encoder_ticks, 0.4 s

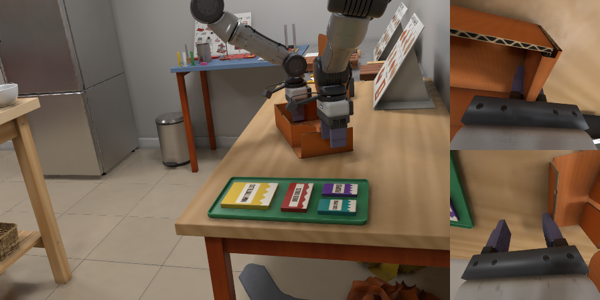R joints -40 34 -52 107 -16 -58 82, -54 -181 68, 0 0 -100, 26 96 0, 60. L joints -43 5 -16 99 -9 -56 4, 40 167 24, 0 0 -100, 27 96 0, 9. Torso joints 640. Base. Camera -660 -1096 469, 30 89 -35, 92 -36 -12
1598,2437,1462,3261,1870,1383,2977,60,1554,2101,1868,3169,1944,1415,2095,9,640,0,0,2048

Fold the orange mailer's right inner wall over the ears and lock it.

1598,2412,1456,3293,1861,1332,2961,60,1563,2100,1870,3148,1943,1428,2096,0,639,0,0,2048
